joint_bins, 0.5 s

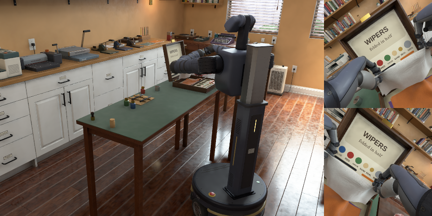R joints 86 10 -80 22 124 -43 -48, 817 -82 953, 25 32 -91, 70 59 40, 0, tips 14 38 124, 23 47 125, 7 48 126, -10 42 56, -22 42 51. L joints 75 12 -73 80 12 -93 87, 706 62 949, 40 9 -91, -80 -46 -39, 0, tips 17 -42 123, 22 -56 125, 8 -53 124, -10 -43 56, -22 -42 51. Torso joints 614. Base. Camera -1413 1160 1510, 85 -37 -37, -39 -92 3

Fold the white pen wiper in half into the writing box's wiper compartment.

122 137 126 151 123 156 143 0 128 128 128 128 128 128 128 128 128 128 128 128 128 128 128 123 137 121 131 115 149 128 1 128 128 128 128 128 128 128 128 128 128 128 128 128 128 128 128 128 128 128
